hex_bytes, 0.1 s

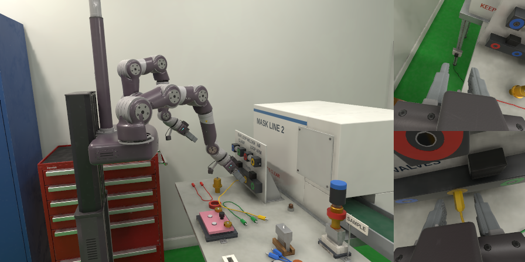R 201 514 1337, 61 78 13, 21 -1 -98, 47. L -32 358 1577, 68 67 29, 40 0 -92, 34. Base. Camera 594, -1 19 98, 100 3 0

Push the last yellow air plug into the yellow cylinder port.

7D881C7967E77FA8337F0800800800800800800A36800800800
